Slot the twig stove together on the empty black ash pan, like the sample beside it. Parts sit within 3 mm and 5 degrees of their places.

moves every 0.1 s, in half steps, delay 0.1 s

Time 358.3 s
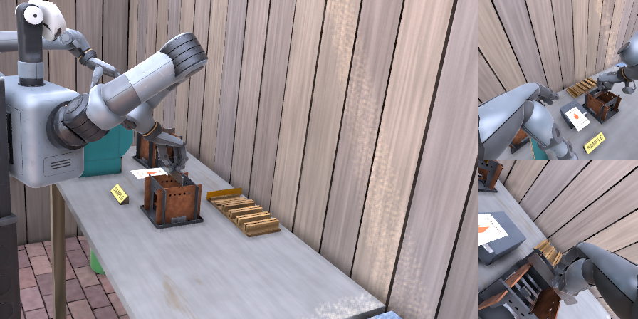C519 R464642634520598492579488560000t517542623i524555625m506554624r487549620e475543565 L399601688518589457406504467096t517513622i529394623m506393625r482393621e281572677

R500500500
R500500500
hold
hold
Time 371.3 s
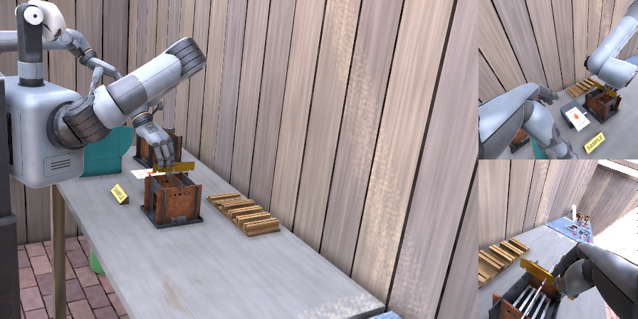C519 R459636630530595505557487419000t517541623i524555625m506553624r487550621e473549591 L399601688518589457406504467096t517513622i529394623m506393625r482393621e281572677

R499518501501496499500
R499518501
R501512501
R501510501499502501500
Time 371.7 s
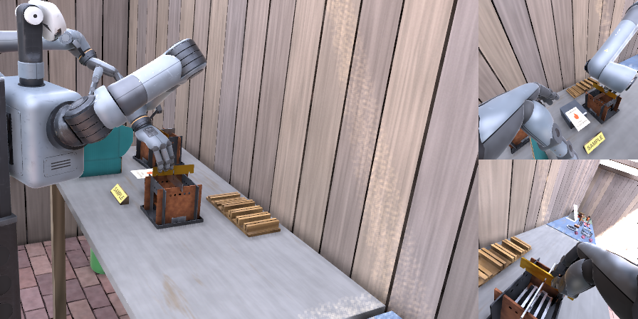C519 R459639631530595506558487420000t517541623i524555625m506553624r487550621e473550593 L399601688518589457406504467096t517513622i529394623m506393625r482393621e281572677

R501510501497502503500
R501510501497502506500
R501510499497502506500
R501508499
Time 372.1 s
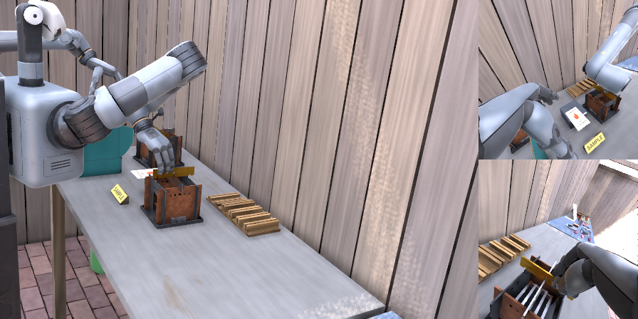C519 R459641631528596504557487419000t517541623i524555625m506553624r487550621e473552594 L399601688519589457406504467096t517513622i529394623m506393625r482393621e281572677

hold
hold
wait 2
R501508499499498501500
R501512499496496501500
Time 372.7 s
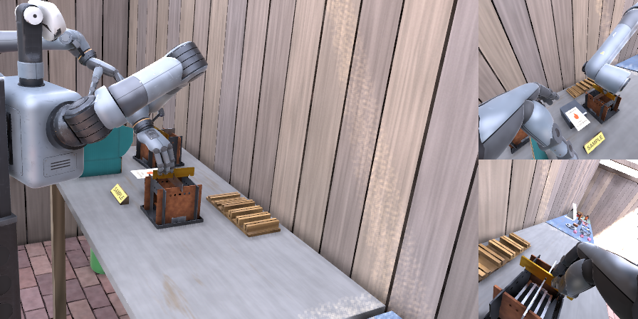C519 R460642631527596503557487419000t517541623i524555625m506553624r487550621e474552594 L399601688519589457406504467096t517513622i529394623m506393625r482393621e281572677

R501514499496498501500t505534481i498475487m500494497
R503512500497500503500
R503512500497502506500
R503512500
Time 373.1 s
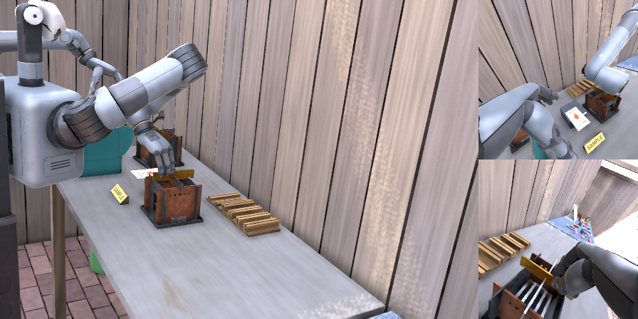C519 R460644631526597501558485420000t517541623i524555625m506553624r487550621e474553595 L399601688519589457406504467096t517513622i529394623m506393625r482393621e281572677

R501510499
R503510500499500501500
R503510500
hold
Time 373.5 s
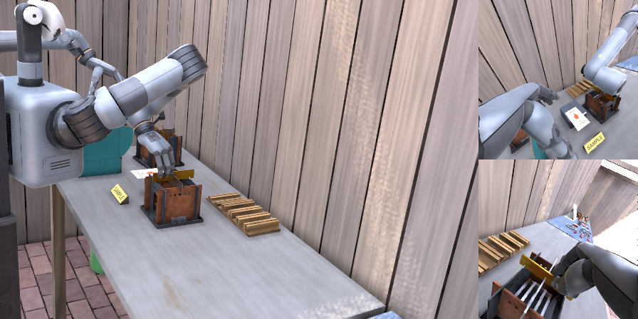C519 R460644631525597500557485420000t517541623i524555625m506553624r487550621e474554595 L399601687519589457406504467096t517513622i529394623m506393625r482393621e281572677

hold
R502508496499498501500e497496503
R502506493499494499500
hold
hold
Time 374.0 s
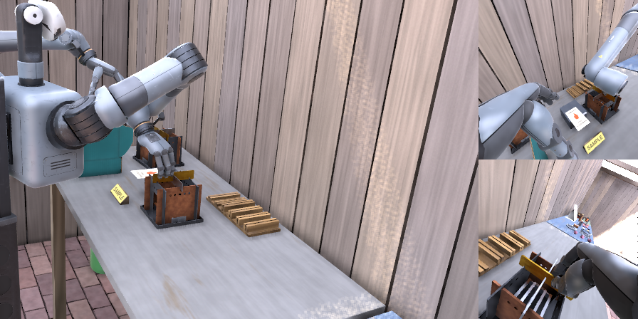C519 R460645631526597501559485421000t517541623i524554625m506553624r487550621e473553595 L399601688518589457406504467096t517513622i529394623m506393625r482393621e281572677

R499504501
R497504506
R497504506
hold
